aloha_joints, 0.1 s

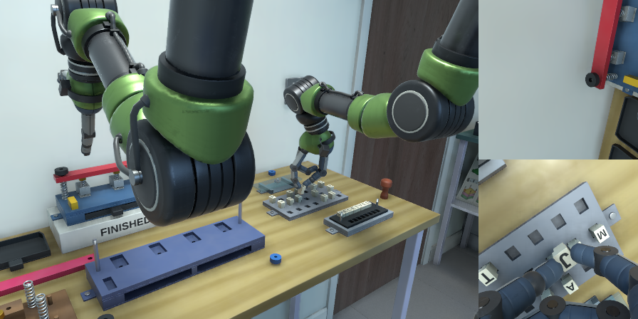R joints 8 11 81 -26 -100 -73, 517 -298 77, 9 20 -98, 45 87 22, 0, tips 0 -5 144, 12 18 147, -12 -22 98. L joints 0 9 113 0 -105 0, 636 221 302, 83 0 -55, -55 0 -83, 126, tips 0 75 145, 12 -74 147, -12 -74 147. Torso joints 842. Base. Camera -135 384 471, 77 -55 -34, -58 -82 2
[0.001, 0.150, 1.971, -0.002, -1.829, -0.003, 1.00, 0.000, 0.075, 0.145, 0.012, -0.074, 0.147, -0.012, -0.074, 0.147, 0.134, 0.185, 1.407, -0.452, -1.748, -1.280, 0.00, 0.000, -0.005, 0.144, 0.012, 0.018, 0.147, -0.012, -0.022, 0.098, 0.842, 0.000, 0.000, 0.000]

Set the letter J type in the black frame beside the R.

[0.001, 0.151, 1.969, -0.002, -1.828, -0.002, 1.00, 0.000, 0.075, 0.145, 0.012, -0.074, 0.147, -0.012, -0.074, 0.147, 0.305, -0.040, 1.675, -0.313, -1.669, -1.408, 0.00, 0.000, 0.000, 0.143, 0.012, 0.009, 0.145, -0.012, -0.022, 0.098, 0.842, 0.000, 0.000, 0.000]
